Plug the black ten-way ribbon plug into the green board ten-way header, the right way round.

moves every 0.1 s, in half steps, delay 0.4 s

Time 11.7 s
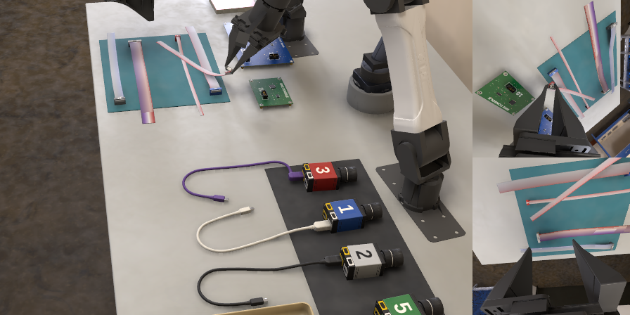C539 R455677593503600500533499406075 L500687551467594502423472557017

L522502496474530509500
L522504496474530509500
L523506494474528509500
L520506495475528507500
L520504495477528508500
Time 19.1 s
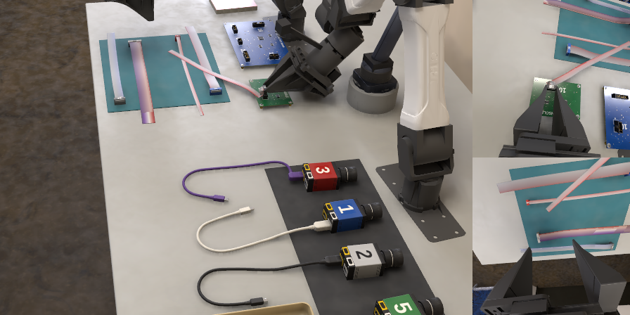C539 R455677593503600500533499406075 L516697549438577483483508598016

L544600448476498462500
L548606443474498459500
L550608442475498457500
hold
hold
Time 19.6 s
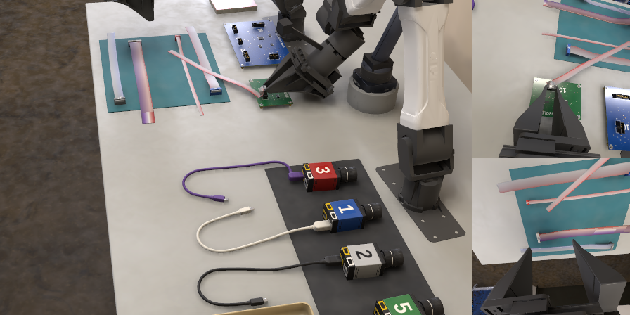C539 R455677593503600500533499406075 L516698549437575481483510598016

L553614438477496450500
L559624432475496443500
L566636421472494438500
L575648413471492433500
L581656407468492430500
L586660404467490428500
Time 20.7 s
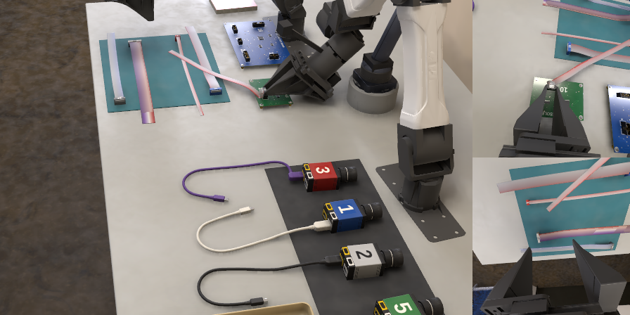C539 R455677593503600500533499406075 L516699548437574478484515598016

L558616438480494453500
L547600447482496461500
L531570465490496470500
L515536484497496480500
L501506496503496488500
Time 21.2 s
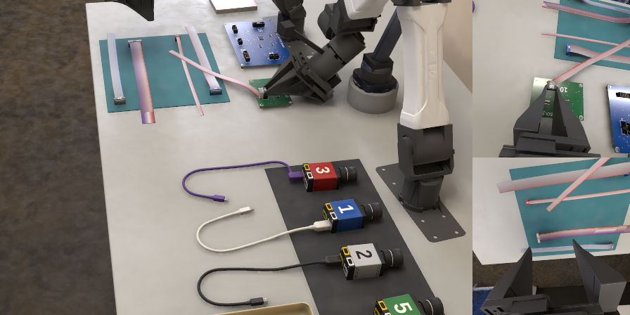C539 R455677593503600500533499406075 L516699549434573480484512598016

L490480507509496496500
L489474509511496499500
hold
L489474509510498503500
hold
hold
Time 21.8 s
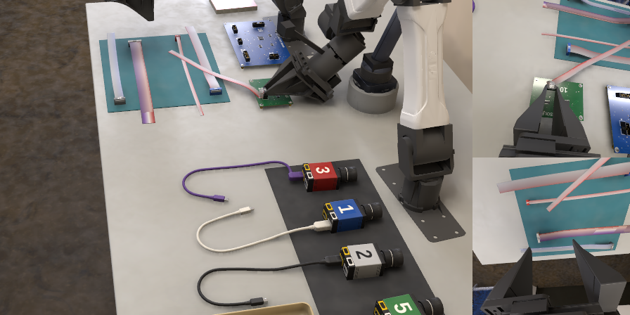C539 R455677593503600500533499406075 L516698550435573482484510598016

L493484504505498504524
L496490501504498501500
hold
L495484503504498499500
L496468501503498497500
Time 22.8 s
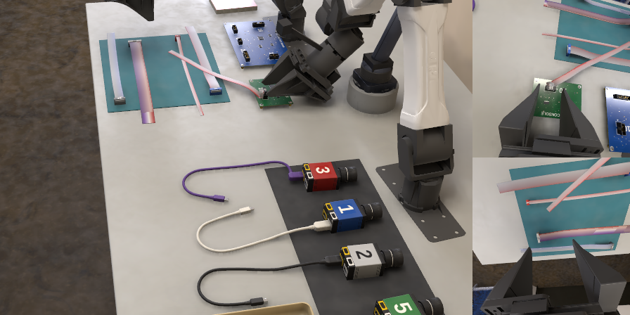C539 R455677593503600500533499406075 L515695549437576482482509598040

L498458499505500489500
L498468499503500490500
L498478499
hold
L500492500502500499500
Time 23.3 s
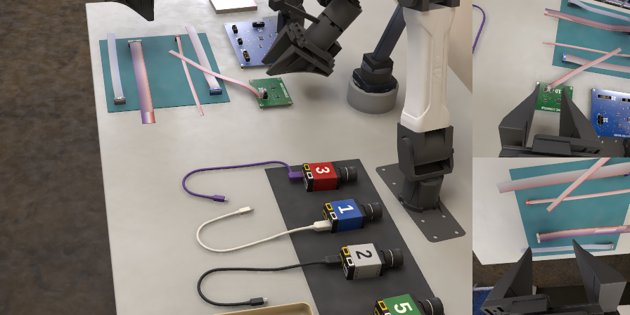C539 R455677593503600500533499406075 L515683549446583484482508598040

hold
hold
hold
hold
hold
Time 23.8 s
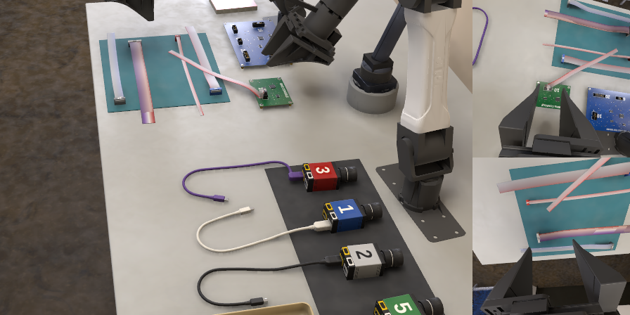C539 R455677593503600500533499406075 L515680548449585484482508598040

hold
hold
hold
hold
hold
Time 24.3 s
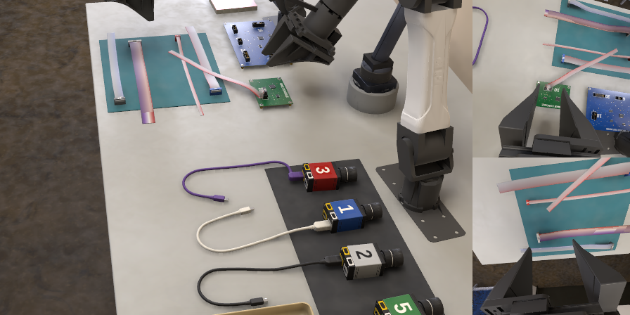C539 R455677593503600500533499406075 L515680548449585484483508598040

hold
hold
hold
hold
hold
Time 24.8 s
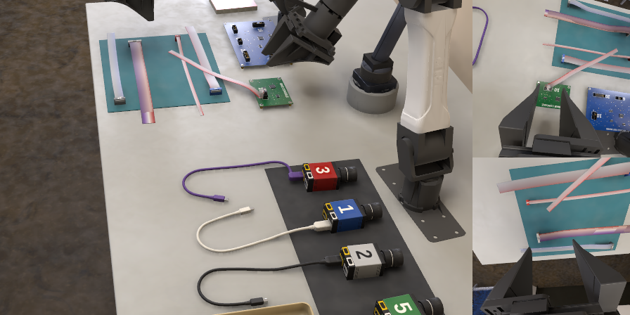C539 R455677593503600500533499406075 L515680548449585484483508598040

done
